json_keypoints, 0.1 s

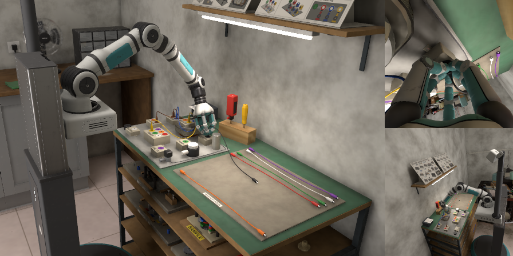R 670 -12 62, 0 -49 -87, -2 -87 49, 5, tips 0 -10 139, 9 -4 145, 7 7 144, -6 9 144, -11 -2 145. Base. Camera -353 -1459 817, 50 78 -38, 85 -53 2
{"arm": {"points": [670.5, 46.7, 167.1, 670.3, -1.1, 56.4, 669.7, -22.9, 68.6], "thumb": [0.0, -10.2, 139.5], "index": [9.3, -3.7, 145.0], "middle": [7.4, 7.1, 144.3], "ring": [-6.4, 8.9, 144.3], "little": [-10.8, -1.6, 144.9]}, "base": [0.0, 0.0, 0.000]}

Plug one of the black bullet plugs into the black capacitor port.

{"arm": {"points": [669.4, 42.1, 153.1, 668.6, 5.4, 36.0, 667.5, -39.0, 61.1], "thumb": [0.0, 10.4, 123.7], "index": [-31.4, 9.9, 100.5], "middle": [-18.2, -25.1, 102.2], "ring": [17.7, -24.4, 103.2], "little": [29.2, 9.4, 101.7]}, "base": [0.1, -0.1, 0.000]}
